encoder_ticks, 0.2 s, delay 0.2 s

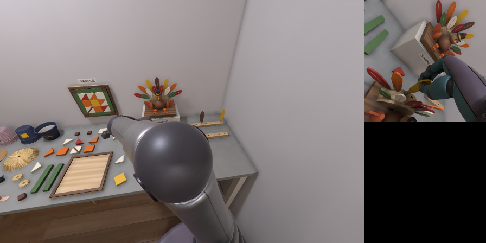R joints -58 20 -34 101 -45 47 62, 537 124 190, 4 -37 -93, 97 -21 13, 0, tips 14 41 124, 24 54 126, 6 55 125, -10 43 55, -22 41 51. Torso joints 545. Base. Head -20 40. Camera 21 127 681, 72 -26 -64, -34 -94 0
1386,2271,1664,3196,1535,2581,2751,0,14,41,124,24,54,126,6,55,125,-10,43,55,-22,41,51,545,0,0,2048,1825,2502

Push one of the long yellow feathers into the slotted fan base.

1388,2279,1659,3216,1527,2560,2768,0,18,67,113,20,39,119,5,43,119,-10,43,56,-21,41,51,545,0,0,2048,1827,2503
